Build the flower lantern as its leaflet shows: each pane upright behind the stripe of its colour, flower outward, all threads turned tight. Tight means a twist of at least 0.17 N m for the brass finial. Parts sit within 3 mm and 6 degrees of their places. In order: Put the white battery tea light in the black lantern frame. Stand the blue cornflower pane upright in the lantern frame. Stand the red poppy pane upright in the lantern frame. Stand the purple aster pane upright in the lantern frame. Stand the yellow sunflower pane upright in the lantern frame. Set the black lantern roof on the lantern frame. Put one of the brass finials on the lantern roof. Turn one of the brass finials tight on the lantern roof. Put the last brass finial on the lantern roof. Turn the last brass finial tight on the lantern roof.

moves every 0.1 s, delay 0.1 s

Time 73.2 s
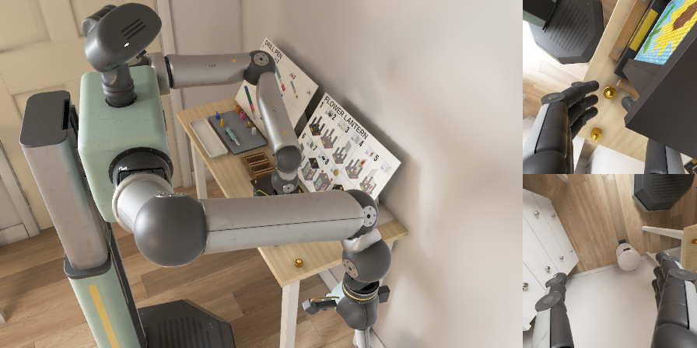C542 R542715373500600501477499597126t500425645i523574647m500574647r477574647e469624359 L513792504493600503565502576034t500526645i523476646m500475647r477475647e498680559

L499516501t500498500i500501500m500502500r500502500
L499514501499499499500i500500501m500501500
L499509500t500494499i500503500m500504499r500504499
L497508500t500492498i500504499m500505499r500505499
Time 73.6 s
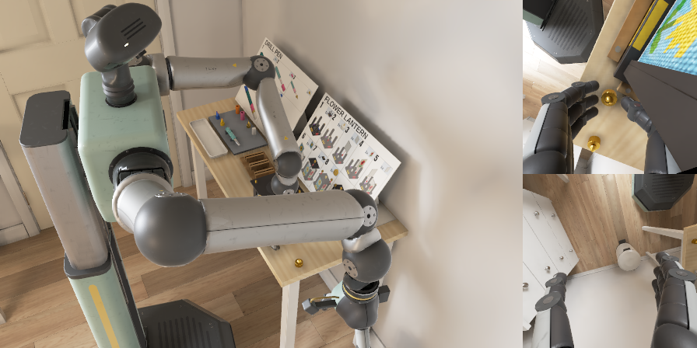C542 R542714373500600501477499597126t500425645i523574647m500574647r477574647e469624359 L513797504493600503564502576031t500525644i523476646m500476647r477476647e498683559

Lt500489497i500506498m500507498r500506498
Lt500489497i500505498r500505498
Lt500490498i500504499m500504499r500504499
Li500503500m500505499r500503500
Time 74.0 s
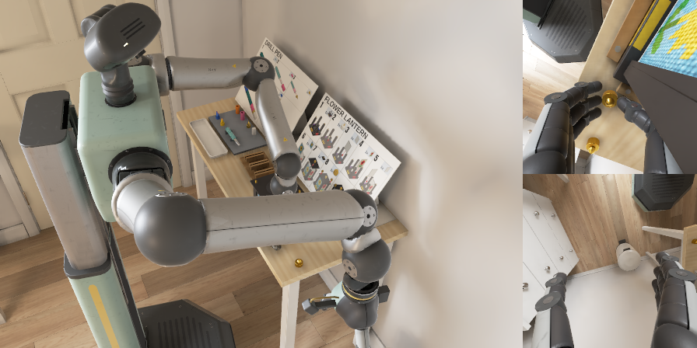C542 R542715373500600501477499597126t500425645i523574647m500574647r477574647e469624359 L513799504494600503564502576020t500518642i523481645m500480645r477482645e498684559

Lt500493498i500503500m500508498r500503500
L499500501t500493498i500503500m500510498r500503500
Lt500493498i500503500
Lm500511498r500503500
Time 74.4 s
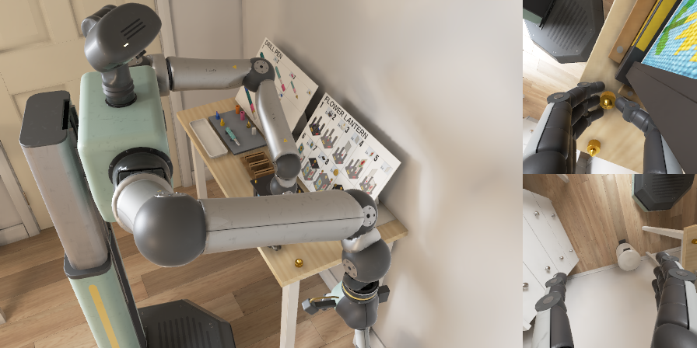C542 R542714373501600501477500597126t500425645i523574647m500574647r477574647e469624359 L513799504494600502564503576020t500516642i523484645m500479646r477485645e498685559

Lt500493498i500502500m500512497
Lt500492498
L499499501
L499494501i500501500r500501500
L498485501
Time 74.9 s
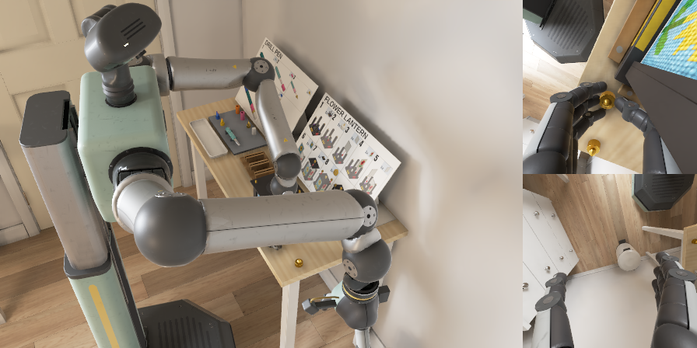C542 R542715373500600501477499597126t500425645i523574647m500574647r477574647e469624359 L513799504493600502564503576019t500516643i523487645m500479647r477488645e497685559

L499472501i500502500m500514497r500502500
L498460501
L499453500
L499452501500499500500e498467508
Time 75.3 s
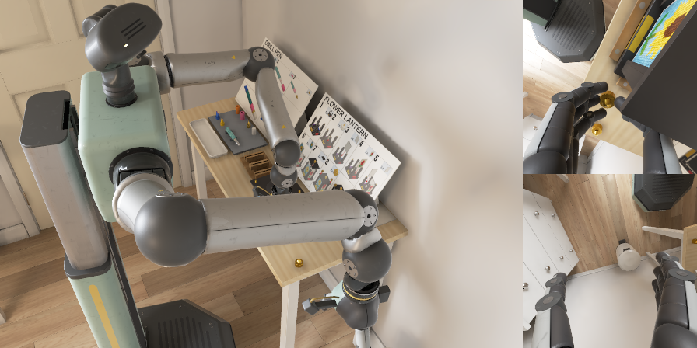C542 R542714373500600501477499597126t500425645i523574647m500574647r477574647e469624359 L513786504494600502564503576019t500516643i523489645m500479648r477489645e497678562

L498451503500496500500t500492498m500514495e496467508
L496453507500490500500t500493498m500512496e493473512
L493458514500478499500t500494498i500499500r500499500e489470517
L489464522501465499500t500495499m500510497e485472524
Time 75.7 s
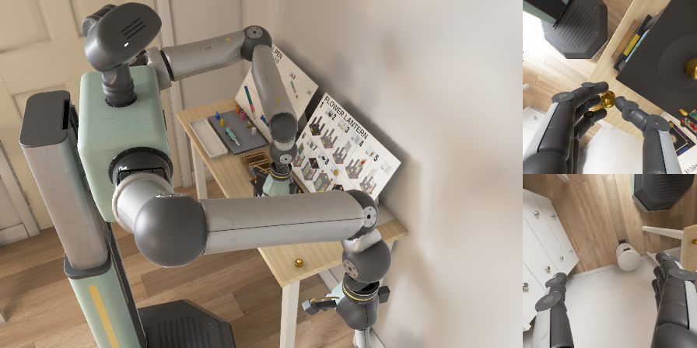C542 R542715373500600501477499597126t500425645i523574647m500574647r477574647e469624359 L512766506494600501555502583020t500516644i523489645m500479648r477490645e495665567

L487476526500457499500t500496499i500498501r500498501e483486530
L486488527500454499500e482491532
L486492528500452499500e481491529
L486494528500451500500t500496499i500499500m500509497r500499500e480496530
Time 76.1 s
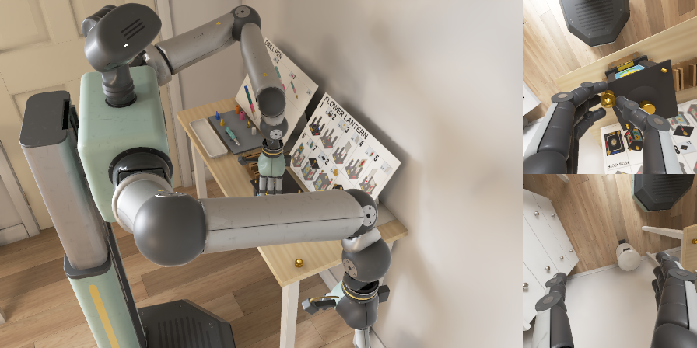C542 R542714373500600501477499597126t500425645i523574647m500574647r477574647e469624359 L507757517497600498494502600020t500517644i523487645m500479648r477488645e488656580

L486494528499451500500t500497499i500498500m500508497r500498500e477502534
L486494528499452501500e476505533
L485494529499452501500t500497499m500507498e474506532
L485494528498452501500t500502501i500498501m500500501r500497501e472505529
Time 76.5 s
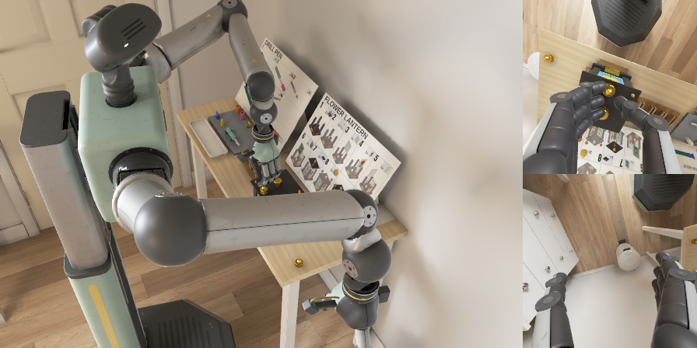C542 R542714373500600501477499597126t500425645i523574647m500574647r477574647e469624359 L501754529499600495429503570012t500515644i523486646m500485645r477486645e478656594

L487496526498456501500e472503527
L489498522498463501500r500498501
L493504513499477501500
L497509505500491501500
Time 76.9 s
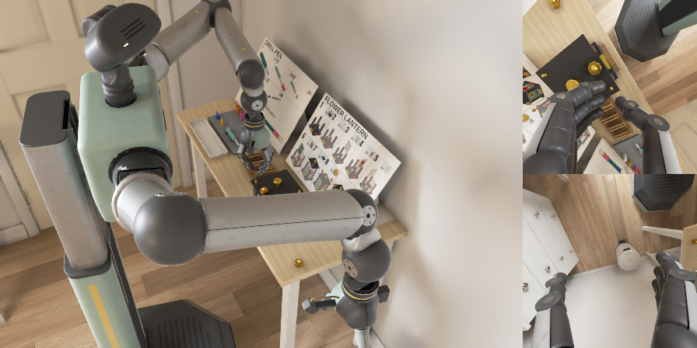C542 R542714373500600501477499597126t500425645i523574647m500574647r477574647e469624359 L497753539502600492402503518015t500517645i523484646m500484646r477484646e466658606

L499508501
hold
L498500500
hold
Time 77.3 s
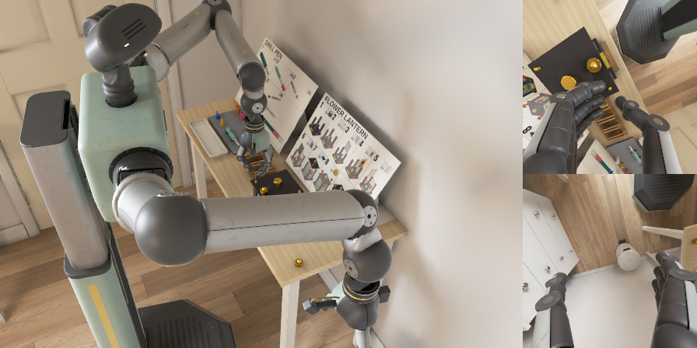C542 R542715373500600501477499597126t500425645i523574647m500574647r477574647e469624359 L497756539501600493401502514015t500517645i523484646m500484646r477484647e466660607

L498500501
hold
hold
hold
L500499499500504499500t500504500i500496500m500496500r500497500
